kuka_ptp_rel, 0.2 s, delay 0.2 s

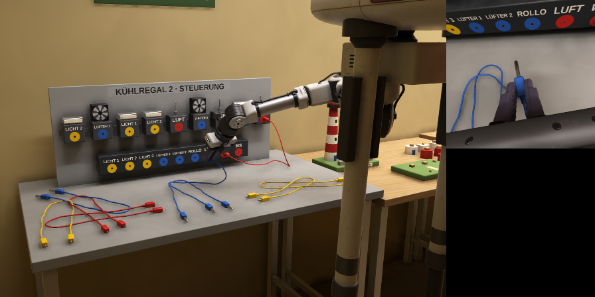R joints 39 96 -104 106 53 -55 71, 854 140 100, 63 15 -76, 22 -97 -1, 14. Torso joints 672. Base. Camera -535 809 508, 86 -45 -24, -46 -89 0

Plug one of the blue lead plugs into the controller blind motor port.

PTP_REL {A1 -3.31, A2 -1.67, A3 -0.73, A4 -7.23, A5 0.39, A6 0.53, A7 -0.92}
GRIP(0.0)
SET_torso({t1 4.2})
